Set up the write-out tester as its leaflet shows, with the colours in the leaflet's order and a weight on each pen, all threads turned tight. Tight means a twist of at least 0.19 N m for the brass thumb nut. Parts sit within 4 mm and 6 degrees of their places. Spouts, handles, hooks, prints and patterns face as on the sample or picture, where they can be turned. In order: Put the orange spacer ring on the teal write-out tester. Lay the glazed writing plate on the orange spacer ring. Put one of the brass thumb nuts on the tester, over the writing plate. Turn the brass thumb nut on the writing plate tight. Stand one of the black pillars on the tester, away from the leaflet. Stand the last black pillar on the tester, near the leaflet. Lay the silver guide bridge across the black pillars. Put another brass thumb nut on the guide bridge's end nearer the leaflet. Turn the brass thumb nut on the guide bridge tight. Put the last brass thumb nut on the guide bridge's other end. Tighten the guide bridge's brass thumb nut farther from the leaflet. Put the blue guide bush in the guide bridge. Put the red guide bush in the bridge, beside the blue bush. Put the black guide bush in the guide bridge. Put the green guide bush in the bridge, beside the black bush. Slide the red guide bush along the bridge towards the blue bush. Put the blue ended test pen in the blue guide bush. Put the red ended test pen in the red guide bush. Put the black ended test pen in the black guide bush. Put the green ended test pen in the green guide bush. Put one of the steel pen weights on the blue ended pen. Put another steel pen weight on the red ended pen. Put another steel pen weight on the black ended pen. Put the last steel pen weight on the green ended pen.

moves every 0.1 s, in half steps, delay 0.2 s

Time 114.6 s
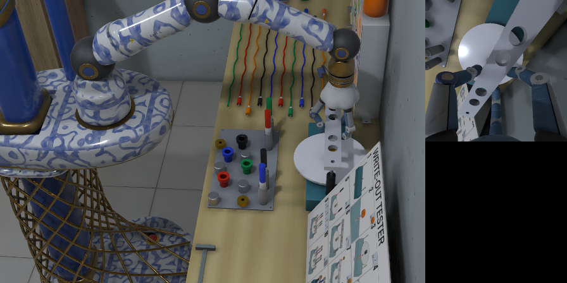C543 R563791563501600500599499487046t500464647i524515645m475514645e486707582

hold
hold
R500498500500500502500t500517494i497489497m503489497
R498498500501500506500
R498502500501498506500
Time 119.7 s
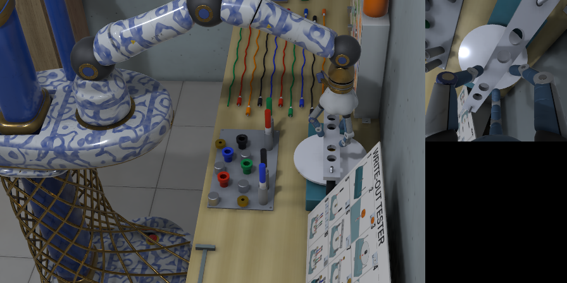C543 R560792562498600501599502487053t500466646i530517646m470517646e484704581

R404464461502504498500t500501501i500500501m501500501
R400472460502504498500t500497501i505503502m496503502
R397480458502502498500t500499500
R397488456502502500500
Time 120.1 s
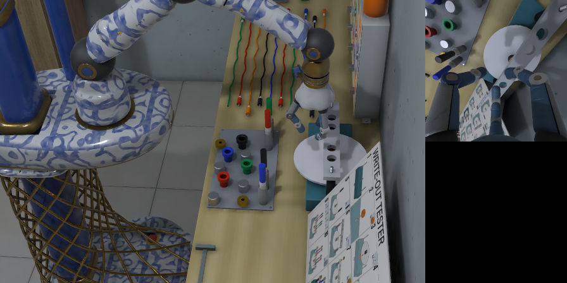C543 R542783555501600502599499485040t500471646i524514646m476514646e469686579

R399500456502502500500
R402516459502502498500m499500500
R408540462502502498500
R419560466502502500500
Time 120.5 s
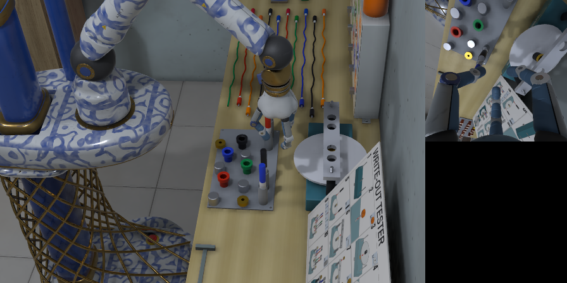C543 R520782545504600503599497483043t500470646i526515646m475515646e456677576

R439580474502504500500
R455592481502502498500
R471596488502502498500
R482590494502502498500
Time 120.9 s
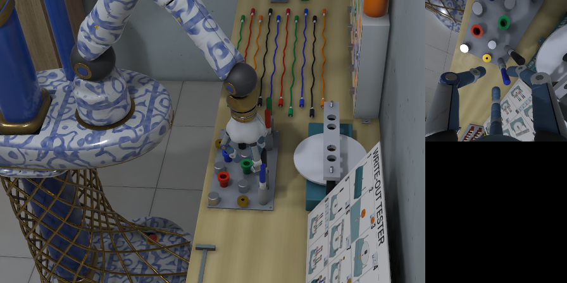C543 R504797539506600505598495481044t500470646i526515646m474515646e456678570

R489576498502502498500
R494560499
R498538500
R500522500
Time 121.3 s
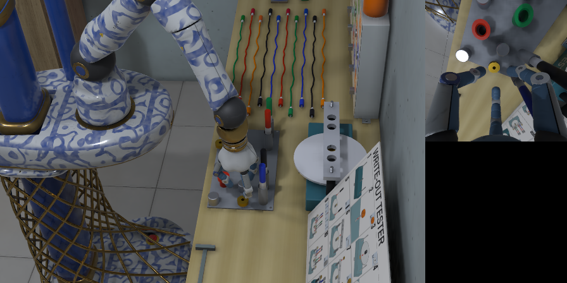C543 R501815537507600506598494480044t500470646i526515646m474515646e462686562

R500512502
hold
R500502500
hold
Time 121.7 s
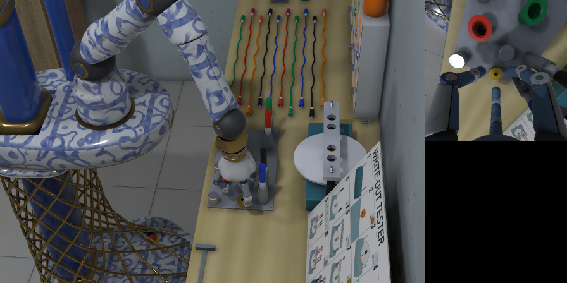C543 R501819538507600506598494480044t500470646i526515646m474515646e463688560

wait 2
R502502500
R502506498
R502508498
R500510498
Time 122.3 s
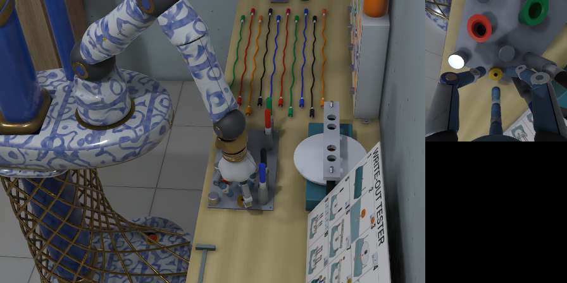C543 R501820537507600506598494480044t500470646i526515646m474515646e464688560

R500510500
R500510500
R500510500
R500510500
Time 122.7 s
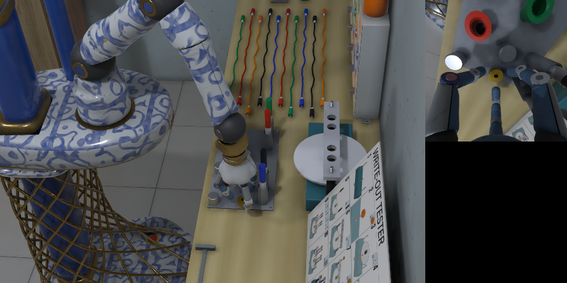C543 R501822537507600506598494480044t500470646i526515646m474515646e465690559

R500510500
R500510500
R500508500
hold
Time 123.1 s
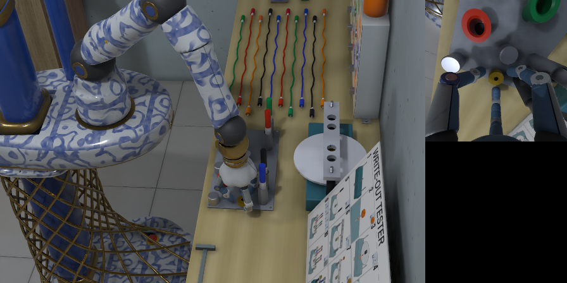C543 R501825537507600506598494480044t500470646i526515646m474515646e466691557

hold
Rt500502500i499499500m502499500
Rt500504500i497498500m504498500
Rt500504500
Rt500504500i497498500m504498500
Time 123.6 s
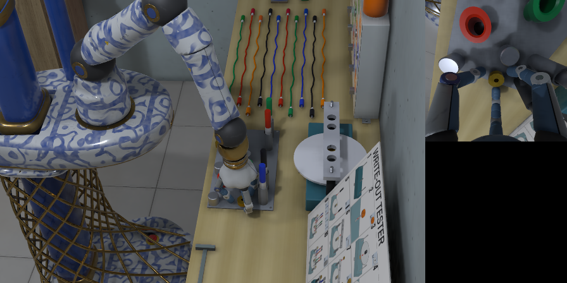C543 R501825537507600506598494480042t500471646i526515646m475514646e466692557

Rt500504500i497498500m504498500
Rt500504500i497498500m504498500
Rt500504500i497498500m504498500
Rt500504500i497498500m504498500
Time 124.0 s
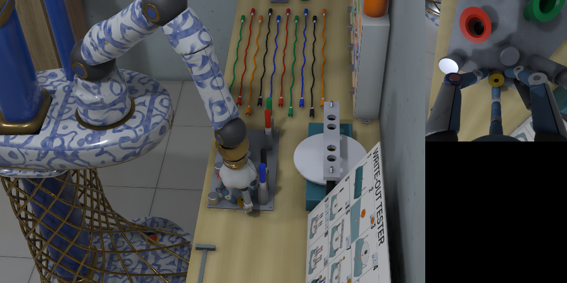C543 R501825537507600506598494480032t500477646i522512646m480512646e466692557

Rt500504500i497498500m504497500
Rt500499500i496498500m499500500
Rt500503498i496498498m505497497
Rt500509496i489494495m512492494
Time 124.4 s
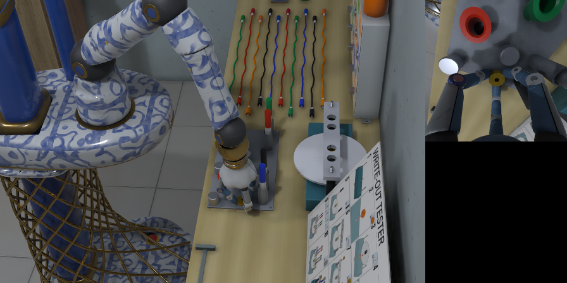C543 R501825537507600506598494480027t500480647i520511647m482511647e466692557

Rt500512495i488494494m515492493
hold
Rt500510496m513492494
Ri488493494
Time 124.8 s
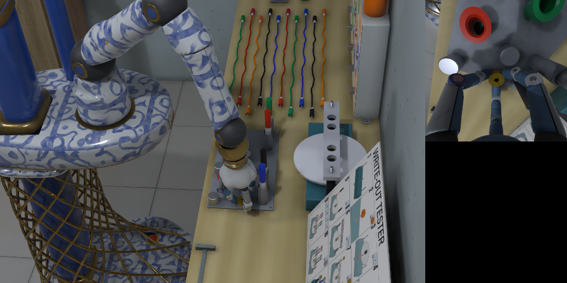C543 R501825537507600506598494480024t500481646i518510646m483510646e466692557

hold
hold
hold
hold
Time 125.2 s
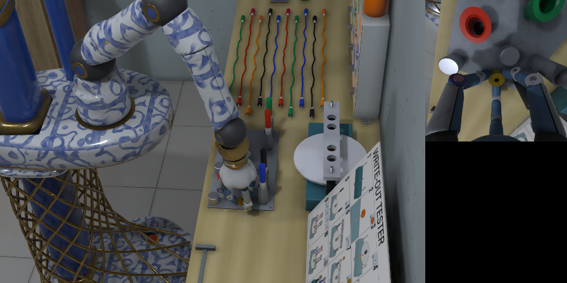C543 R501825537507600506598494480024t500481646i518510646m483510646e466692557

R500486498
R500470498
R500454500498494500500
R500446500498488500500
R502444500498476500500
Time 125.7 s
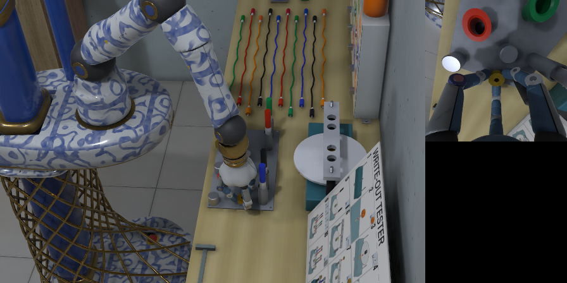C543 R501821537507600505598494481024t500481646i518510646m483510646e464688560

R502444500498468500500t500511495i487493493m514490492
R504444501498464500500t500513494i485492492m516489490
R506446501498464500500t500514493i483491491m518488489
R508446498498464500500i484491491m518489489
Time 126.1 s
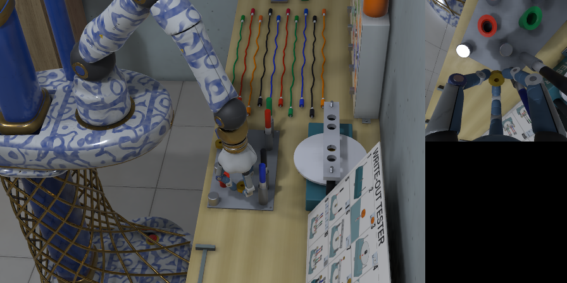C543 R501809537506600505600494500024t500481646i518510645m483510646e457682564

R510446498498464502500
R510448500498464502500
R514448499498464500500
R516448499500464500500
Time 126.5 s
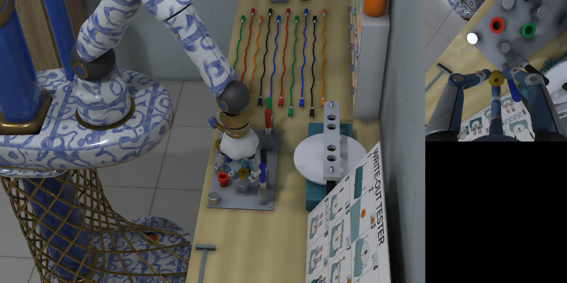C543 R503798537504600505596495526023t500481646i518510645m483510646e452677567

R520450498500464502500
R526452497498464502500
R532454497498464500500
R536460498500464500500
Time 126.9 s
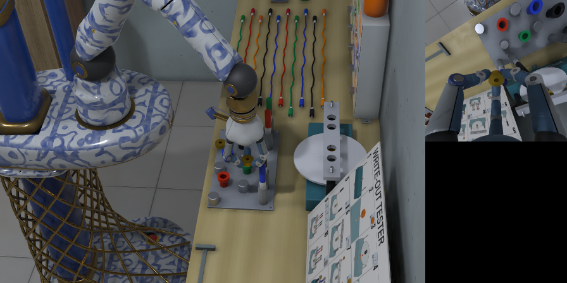C543 R507787537502600505586496551023t500481646i518510645m483510646e450676568

R540466496500464502500
R546472496500464502500e524514497
R549478498500464500500
R551486498500464500500
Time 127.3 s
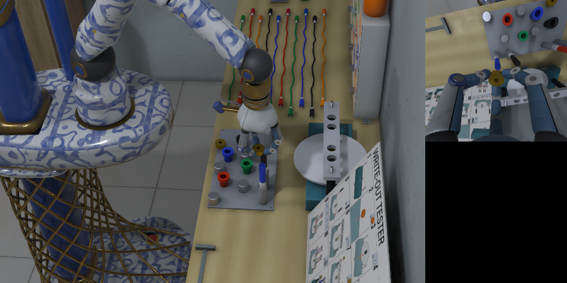C543 R515778536500600504569497572023t500481646i518510645m483510646e453678567

R552494495500464500500
R554500495500464500500
R554504497500464500500
R554508497502464500500i485490492
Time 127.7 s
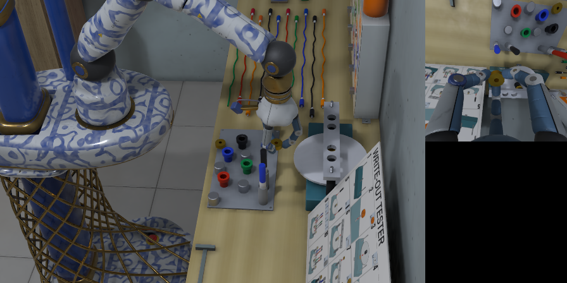C543 R526776535498600504547497588023t500481646i518510645m483510646e460683564

R554510497502464500500
R554510495500464500500
R554510497500464500500
R552514495502464500500
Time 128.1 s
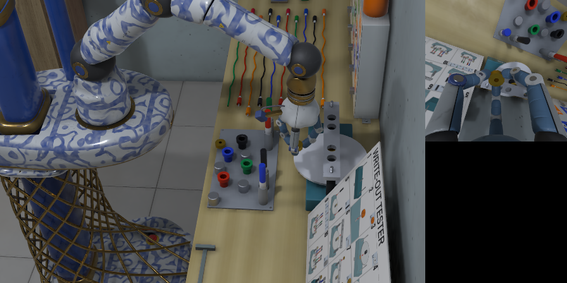C543 R537777535496600504521497598023t500481646i518509645m484510646e469693560

R552516495502464500500
R550520496502464500500
R547524498502464500500
R536534498500468500500
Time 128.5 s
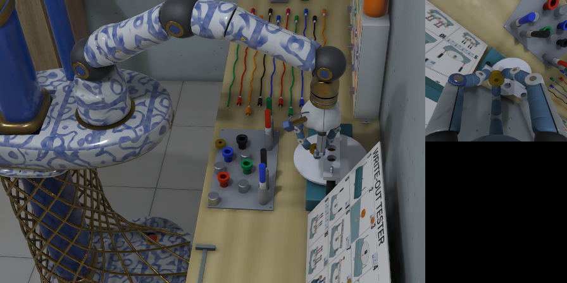C543 R549780534494600504494496600023t500481646i518509645m484510646e478706558

R524538499500472500500
R512532499500482500500
R504520499t500513494i486493493m514490492
R500510500t500510496i489495495m511492494
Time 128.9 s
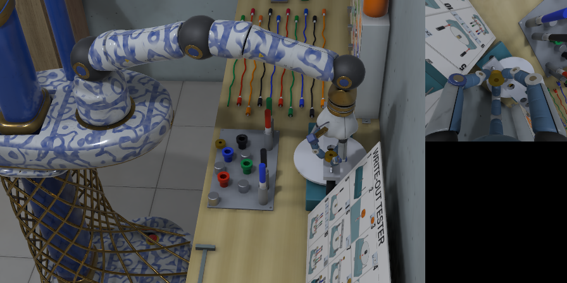C543 R556787533492600503472495596023t500481646i518509645m484510646e484717557

R500504500
R500502500i490494495m512492494
hold
hold
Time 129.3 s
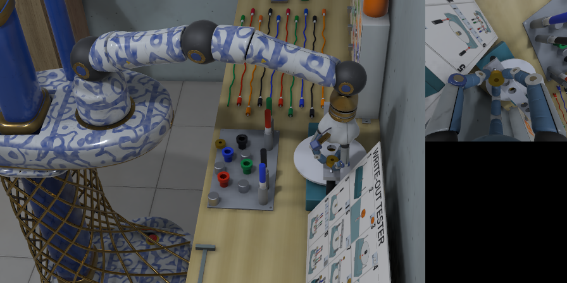C543 R556790533493600503471495596024t500480646i518510645m483510646e484718557

hold
R500502500
R500504498
R500508498
R498508500
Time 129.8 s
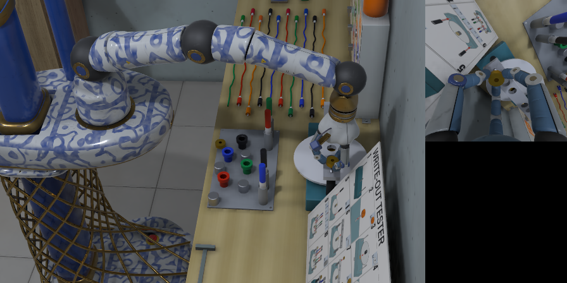C543 R556790533493600503471495596024t500480646i518510645m483510646e484718557

R498508500
R500508500
R500510500
R500510500
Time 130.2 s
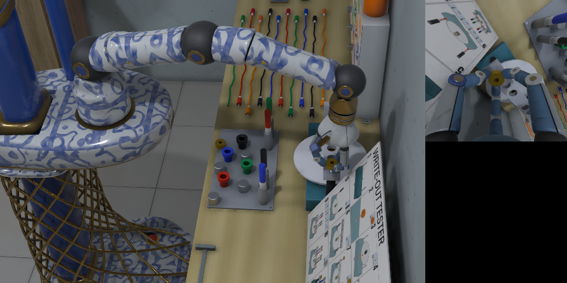C543 R556792533493600503471495596024t500480646i518510645m483510646e484718557

R500508500
R498508500
R498506500
hold
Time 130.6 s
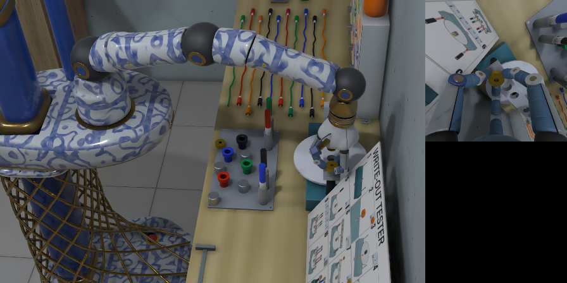C543 R556794533493600503471495596024t500480646i518510645m483510646e484719557

Rt500512494i488492494m514491492
Rt500514493i486491493m516490491
Rt500515493i485490492m518489490
Rt500507497i492495496m509494496
Rt500499500i500500501m500499500
Rt500499500i501500500m499500500
Rt500498500i501501500m499501500
Rt500498500i502501500m499501500
R500502500t500497500i503501500m498501500
Rt500495500i504503500m495503500
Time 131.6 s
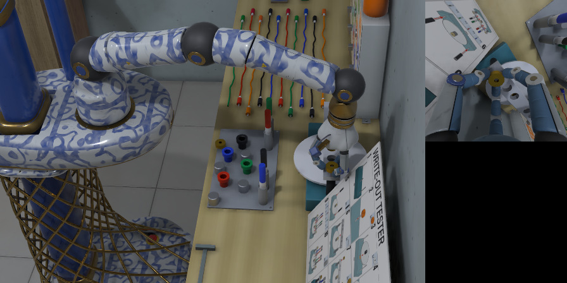C543 R556795533493600503471495596028t500478646i519511646m481511646e484719557

Ri503502500
hold
hold
hold
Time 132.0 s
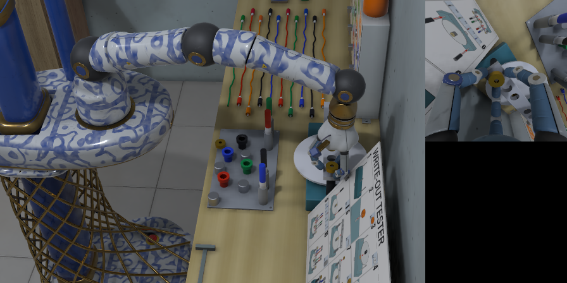C543 R556795533493600503471495596037t500473646i523513646m477513646e485719557

Ri500501501
R498498500499500494500t500501500i498499500m503499499
R496496501495500487500t500504499i494497498m507496498
R494494501493502485500t500504500i497498500m504498500
Rt500503501i497498501m503498501
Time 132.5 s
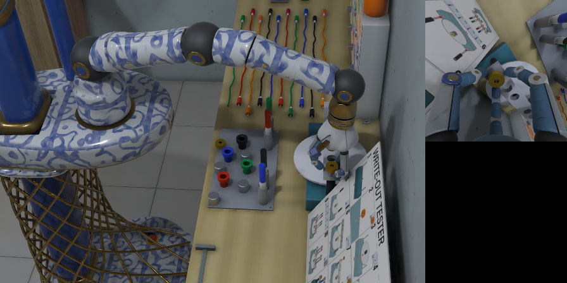C543 R556795533495600502471496596037t500474646i523513646m477513646e482714557

R500500500500502498500t500503501i498499501m502499501
Rt500504500i496498500m504498500
R500500498500502500500t500505500i496498500m500499500
Rt500499500i498499500
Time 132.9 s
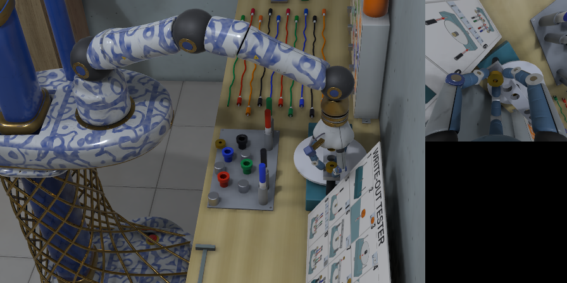C543 R555795533501600500472500596028t500478647i519511647m481511647e480710557

Rt500504498i495497497m506496497
Rt500507497i491494495m511493495
R500500500t500508497m511493495
R500500500500506500500
R500500500500518500500
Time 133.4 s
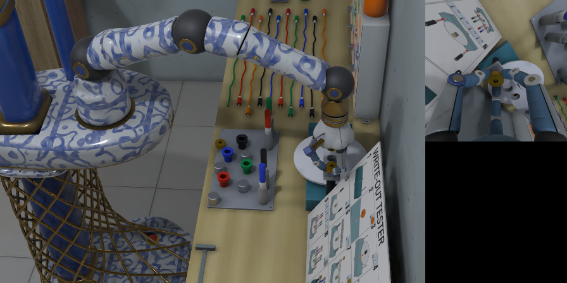C543 R555795533501600500473500596025t500480646i517510646m482511646e480710557

R500500500500540500500
R500500500500572500500i491496496
R500500500500592500500
R500500500500598500500
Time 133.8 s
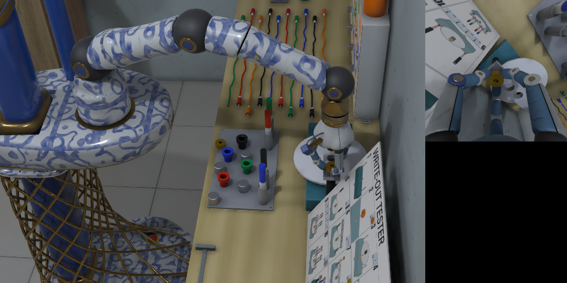C543 R555795533501600500494500600024t500480646i517509646m483511646e481710558

R498500498500598500500t500508496i489494494m511492494
R498498498500598500500t500509496i487494494m512491494
R500498498500576500500t500505498i493497497m506495497
Rt500499500i500499500m500499500
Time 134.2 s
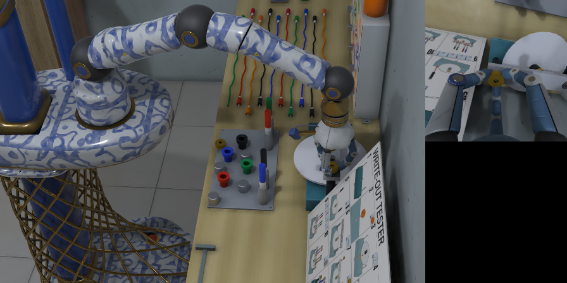C543 R555795533501600500562499579024t500480646i517510646m483511646e482709562

Ri501500500m499500500
R498498498500496500500t500498500i501501500m499501500
R498500500500472500500t500498500i501501500m498501500
R500500500500430500500t500497500i502501499m497501499
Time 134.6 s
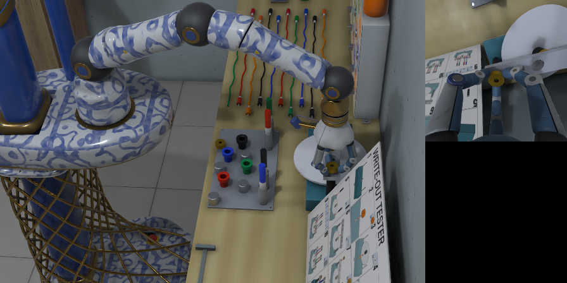C543 R555795533501600500579499562027t500479646i519511647m481512647e482709562

R500500500500400500500t500497500i503501499m497501499
R500500500500388500500i502501500m498501500
R500500500500388500500t500498500i502501500
R500500502500388500500
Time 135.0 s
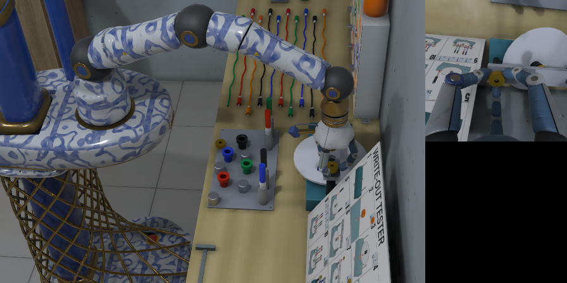C543 R555795533501600500535500593033t500475646i521512646m479513646e481710559

R500500502500414500500t500504500i497498500m503497500
R500498500500458500500
Rm504497500
R500500500500502500500t500504500i496498500m504498500
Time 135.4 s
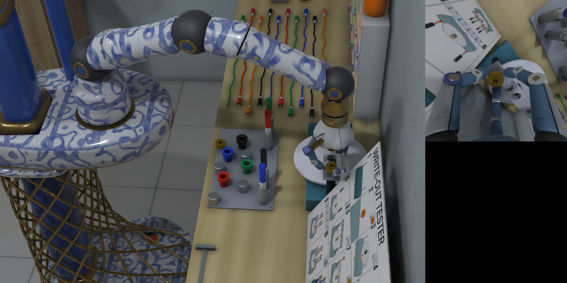C543 R555795533501600500468500595032t500476646i521512646m479512646e480710556

R500500500500528500500t500504500m499500500
R498500500500572500500t500499500i500501500m501499500
R498500500500602500500t500503498i495498497m506495497
R500500500500612500500t500507497i491495496m512493495
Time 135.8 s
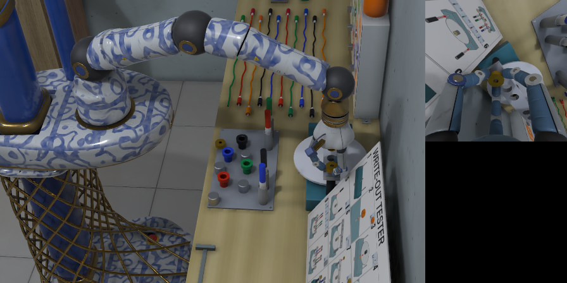C543 R555795533501600500481500598027t500479647i518510647m480512647e481710557

R500500500500614500500t500511496i487493494m514490493
R500498498500614500500t500510496m513491493
R500498498500586500500t500505498i494497497m506495497
R500498498500540500500t500499500i501500500m499500500
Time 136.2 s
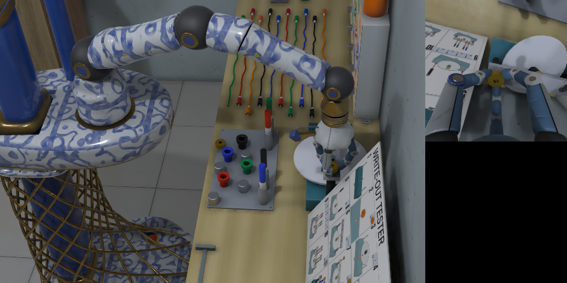C543 R555795533501600500559499581024t500480646i517510646m483511646e482709561

Rt500498500i501501500
R500498500500498500500t500498500i501501500m498500500
R500500500500470500500t500497500i501501500m498500500
R500500500500428500500t500497500i502501500m497501500
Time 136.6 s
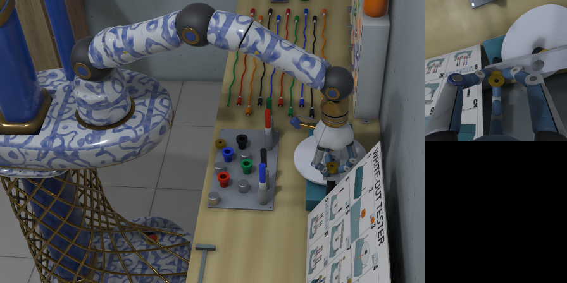C543 R555795533501600500579499561028t500478646i519511646m481513647e482709562

R498500500500400500500
R498500500500390500500m498501500
R500500500500388500500t500499500i501501500
R500500500500388500500t500499500i501501500m499500500
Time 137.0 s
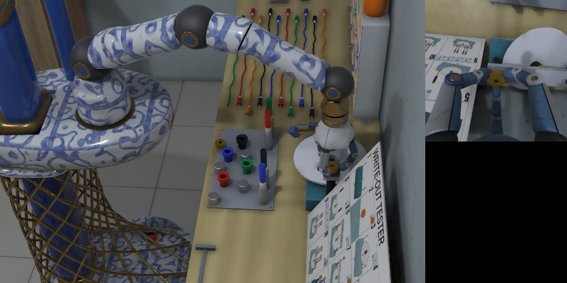C543 R555795533501600500535500594033t500475646i521512646m479513647e481710559

R500498500500414500500t500504500i496498500m504497500
R500498500500458500500i496498500
Rm504497500
R500500500500502500500t500504500i496498500m500499500
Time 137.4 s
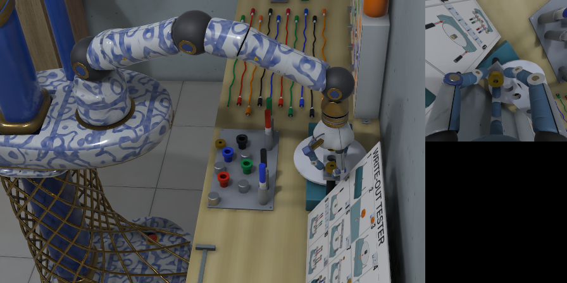C543 R555794533500600500468500595031t500477646i520511646m480512647e480711556

Rt500499500i496498500
Rt500501499i498499499m504497498
Rt500505498i493496497m510494496
Rt500508497i491495495m512493495
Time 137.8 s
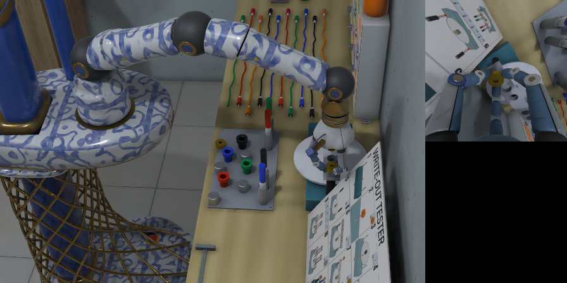C543 R555794533500600500467500594027t500478646i517510647m481511647e480711556

hold
R500500500500526500500
R500500500500570500500
R500500500500602500500m509494496e509494525
R500500500500612500500
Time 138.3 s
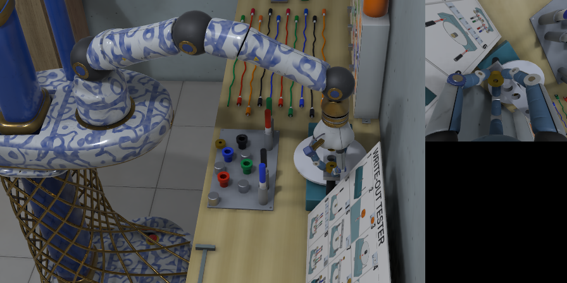C543 R555795533501600500490500600024t500480646i517509646m482511646e481710557

R500500500498612500500t500508497i489495495m511492495
R500500498500612500500t500509496i487494494m512491494
R500498498500588500500t500505498i493497497m506496497
R498498498500542502500t500499500i500499500m499500500
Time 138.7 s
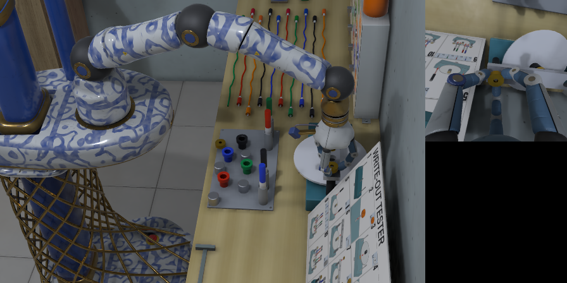C543 R556795533501600500567499575024t500480646i517509646m483511646e482709562

R498498498500508502500i501500500m499500500
R500500500500496500500t500498500i501501500m498500500
R500500500500470500500t500497500i501501500m498500500
R500500500500428500500t500497500i502501500m498501500
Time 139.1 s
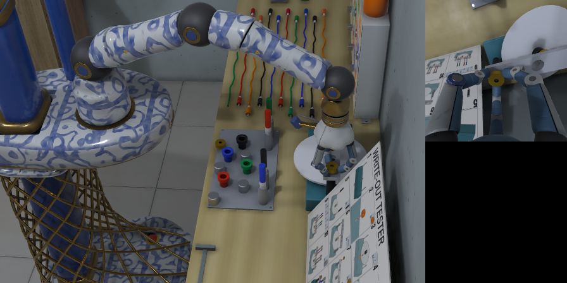C543 R555795533501600500579499562028t500478646i519510647m481512647e483710563

R500500500500400500500m498501500
R500498500500390498500i502501500m498501500
R500498500500388498500t500499501i502502500
R498500500500388500500t500498501
